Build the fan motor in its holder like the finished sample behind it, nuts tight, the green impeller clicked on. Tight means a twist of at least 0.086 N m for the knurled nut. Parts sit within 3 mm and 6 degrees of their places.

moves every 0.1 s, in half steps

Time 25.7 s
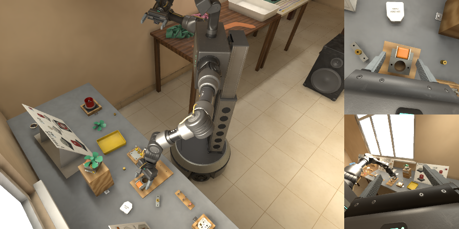C547 R471662572473507404405486526110e475692687 L464796394469591471432500573082e533691411

L498524500
hold
hold
L500498500500500500460
L500498500500500500460
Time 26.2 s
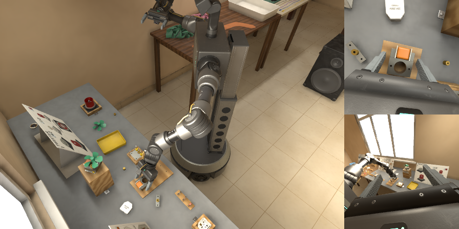C547 R471662572473507404405486526110e475692687 L464798394469590471432500573077e530691412

L500500500500500500460
L500500500500500500460
L500500500500500500490
L500500500500500500490
L500500500500500500490
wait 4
L500478502
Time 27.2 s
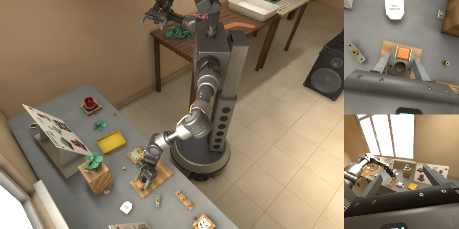C547 R471662572473507404405486526110e475692687 L464797394469590471432500573060e530691412

L498456510
L489442538
L482442570
L473450591
L469458603
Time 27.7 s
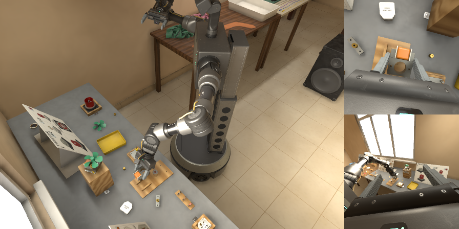C547 R471662571473507404405486526110e475692687 L461786405469590471432500573060e530686412

L471468605
L473468603
L473470601e421460542
L473470599
L478486587
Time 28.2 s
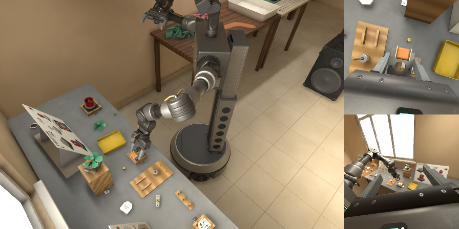C547 R471662571473507404405486526110e475692687 L454780428469590471432500573060e511675422

L482500572
L489512542
L495514518
L500510502
L502504500
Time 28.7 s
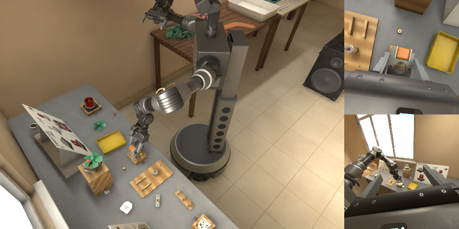C547 R471662572473507404405486526110e475692687 L451781440469591471432500573060e501673428

hold
hold
hold
hold
hold
